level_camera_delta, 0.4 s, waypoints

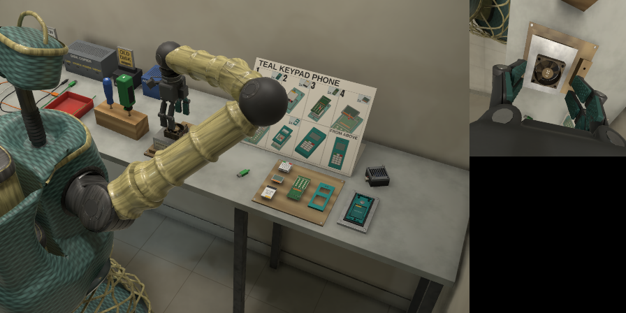R -187 1047 1410, 0 100 0, 44 0 90, 80. Base. Camera 1192, 1 65 76, 100 -1 0

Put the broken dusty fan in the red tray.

R499554500500500500494 B500500500
